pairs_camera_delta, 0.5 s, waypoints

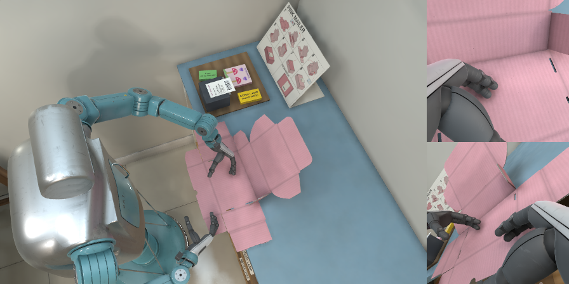R -53 288 1318, -21 -84 50, 97 -10 23, 83, tips 16 -1 126, 21 96 126, 4 99 125. L 34 125 1388, -17 95 27, -80 3 -60, 96, tips 15 12 123, 21 -105 124, 3 -103 126. Base. Camera 1354, -4 -44 -90

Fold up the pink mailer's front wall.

R: position x=-55 y=-4 z=+69 rotation rx=+1.7 ry=+1.5 rz=+0.2 grip=-6 thumb thumb_x=+0 thumb_y=+5 thumb_z=-1 index index_x=+0 index_y=-5 index_z=+0 middle middle_x=+0 middle_y=-6 middle_z=+0 | L: position x=-2 y=+0 z=+5 rotation rx=-2.6 ry=-5.5 rz=+7.7 grip=-1 thumb thumb_x=+0 thumb_y=-1 thumb_z=+0 index index_x=+0 index_y=+0 index_z=+0 middle middle_x=-6 middle_y=-7 middle_z=-1 | base forward=+0 left=+0 turn_left=+0.0
